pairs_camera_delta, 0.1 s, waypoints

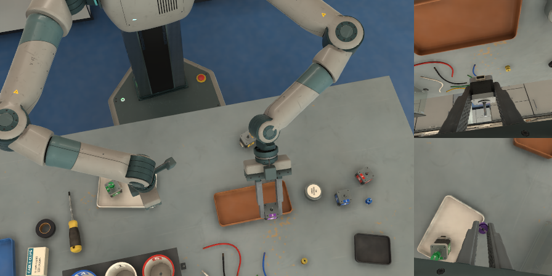R -172 184 1410, 0 39 92, 39 85 -36, 17. L 188 217 1359, 12 94 33, 99 -14 6, 41. Base. Camera 2270, 0 -39 -92

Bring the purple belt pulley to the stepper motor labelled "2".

R: position x=+37 y=-17 z=+11 rotation rx=+0.1 ry=+0.2 rz=+0.5 grip=-16 | L: position x=-109 y=-51 z=+1 rotation rx=+0.3 ry=+9.7 rz=+22.8 grip=-40 | base forward=+1 left=+0 turn_left=+0.0
